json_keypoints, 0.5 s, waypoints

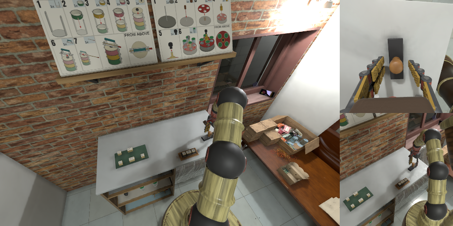R 440 -516 57, 0 0 -100, -99 14 0, 60. Camera 46 139 953, 60 -40 -69, -55 -83 0
{"arm": {"points": [439.8, -515.7, 177.4, 479.5, -521.4, 57.4, 400.0, -509.9, 57.4]}}

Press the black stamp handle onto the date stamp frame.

{"arm": {"points": [439.7, -515.3, 146.4, 479.8, -521.4, 26.6, 400.3, -509.9, 26.3]}}
